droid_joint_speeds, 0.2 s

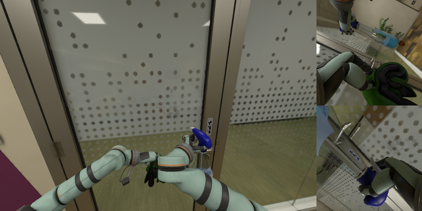R joints 76 3 -53 91 20 -137 29, 533 23 447, 58 -81 1, 81 58 1, 28, tips 13 18 104, 18 60 104, 3 57 104. L joints 21 58 -9 120 87 -49 -13, 495 220 296, 52 -24 -82, -43 75 -50, 8, tips 5 -18 104, 17 -36 103, 7 -41 107. Torso joints 284. Base. Head 24 12. Camera 126 41 709, 87 40 -28, 41 -91 -3

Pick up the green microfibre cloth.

[0.00, 0.00, 0.00, 0.00, 0.00, 0.00, 0.00, 0.70, 0.000, -0.012, -0.002, 0.000, 0.005, 0.001, 0.000, -0.011, -0.001, 0.00, 0.00, 0.00, 0.00, 0.00, 0.00, 0.00, 1.00, 0.000, 0.000, 0.000, 0.000, 0.000, 0.000, 0.000, 0.000, 0.000, 0.000, 0.000, 0.000, 0.00, 0.00, 0.00]
